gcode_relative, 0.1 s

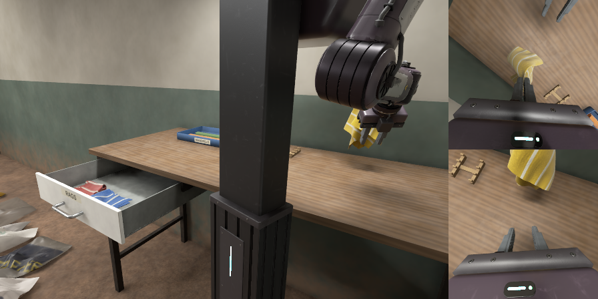R 347 -74 1002, 43 33 -84, 66 -75 5, 36. L 499 23 1122, -1 -7 -100, -81 59 -3, 3. Base. Camera -515 -378 1202, 62 73 -28, 76 -65 0

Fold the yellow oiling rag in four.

T1 G91 G1 X5.3 Y3.2 Z-0.6 A1.9 B-2.5 C-0.9 S36.0
T2 G91 G1 X2.0 Y0.1 Z7.3 A-0.3 B-1.3 C2.3 S0.0
